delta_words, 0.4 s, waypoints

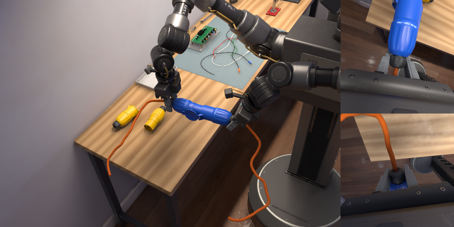R -89 926 951, 6 100 -6, 45 3 89, 32. L 122 931 846, -42 88 22, 45 -1 89, 33. Camera 1191, -7 71 70, 99 10 0

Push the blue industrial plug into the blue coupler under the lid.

R right 3 up 1 near 1 tipaway 0 close 32 L right 1 up 1 tipaway 0 close 33
